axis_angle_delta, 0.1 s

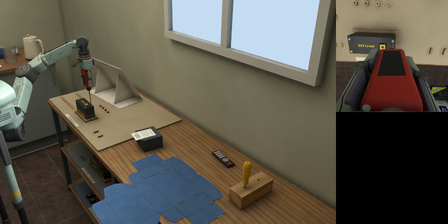R 727 1 257, -1 1 -100, -24 -97 -1, 42. Base. Camera -389 -1543 980, 68 57 -45, 63 -78 -3

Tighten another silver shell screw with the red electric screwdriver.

position: 0.8 2.3 1.7; rotation: -0.69 -0.36 -0.63 0.3; gripper: 3.1
base: 0.0 0.0 0.0
